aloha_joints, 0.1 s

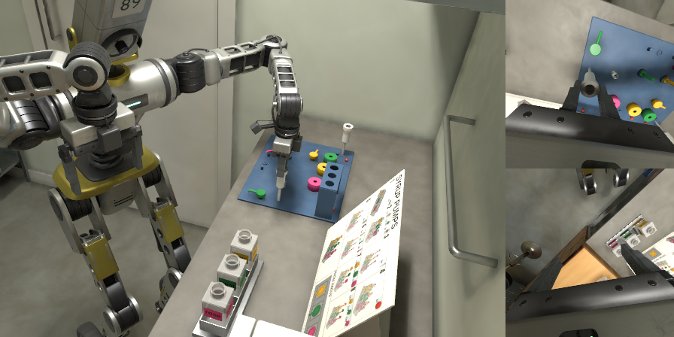R joints 144 41 -112 102 -48 98 -123, 364 -175 404, 0 0 -100, 0 100 0, 110. L joints 98 90 -104 128 -94 85 -109, 310 357 135, 0 0 -100, -54 84 0, 31. Torso joints 378. Base. Camera 1006 -431 920, -58 55 -60, 67 74 5
[1.715, 1.564, -1.823, 2.230, -1.635, 1.481, -1.901, 0.29, 2.515, 0.715, -1.948, 1.786, -0.846, 1.712, -2.155, 1.00, 0.378, 0.000, 0.000, 0.000]

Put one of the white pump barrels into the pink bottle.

[1.754, 1.438, -1.758, 2.225, -1.554, 1.550, -1.787, 0.26, 2.514, 0.715, -1.948, 1.785, -0.846, 1.712, -2.156, 1.00, 0.378, 0.000, 0.000, 0.000]
